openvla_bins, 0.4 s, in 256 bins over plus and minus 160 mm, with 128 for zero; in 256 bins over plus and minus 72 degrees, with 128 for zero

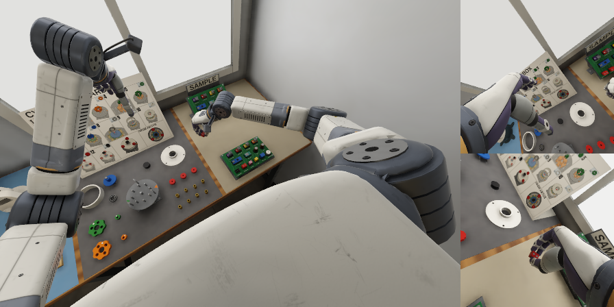R -123 -93 780, 0 51 86, -92 -34 20, 9, tips 15 34 125, 24 59 125, 6 58 125, -10 40 59, -21 40 54. L -312 -158 507, 0 52 86, 53 73 -44, 96, tips 15 12 123, 21 -106 124, 4 -106 125, -13 -107 122, -28 -104 102. Base. Camera 689, 0 -52 -86

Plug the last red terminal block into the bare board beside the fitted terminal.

182 176 92 129 142 152 0 128 128 128 128 128 128 128 129 129 128 129 128 128 129 127 128 128 128 128 128 128 255 128 128 128 128 128 128 128 128 128 128 128 128 128 128 128 128 128 128
